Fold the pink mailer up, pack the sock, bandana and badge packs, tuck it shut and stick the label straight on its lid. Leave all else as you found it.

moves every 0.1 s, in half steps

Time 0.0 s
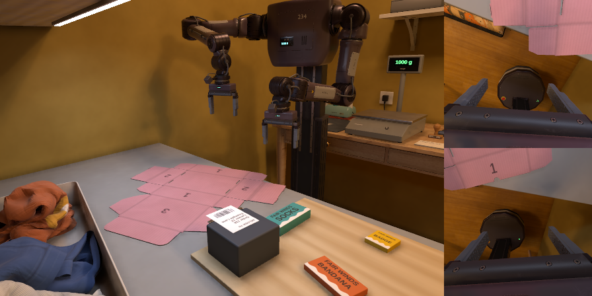C517 R501561575500600500418500557110e469468636 L553583525500600500418500557110e627544575

R503498500 L503498500
L500498500
L491496495495502503500
L473490489489504507500
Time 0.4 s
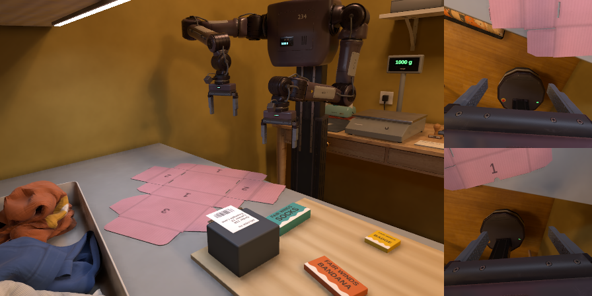C517 R501561575500600500418500557110e469468636 L552583525499600499418500557110e627544574

L454484481483508512500
L433478478478512515500
L416472477474514520500
L404468479471518523500
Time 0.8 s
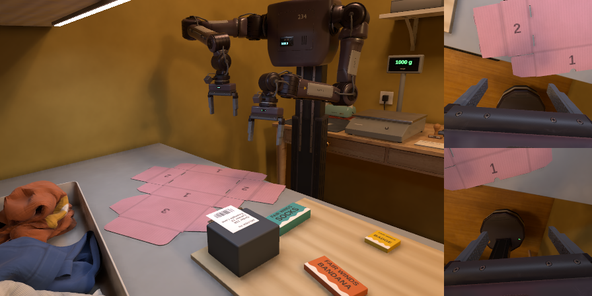C517 R501561575500600500418500557110e469468636 L535578519485597480424501565110e625543566

L393464486470522528500e476480437
R503498502 L390464497473526530500e477474430
L393468512478530531500e477468426
L404478523485534529500e481462421
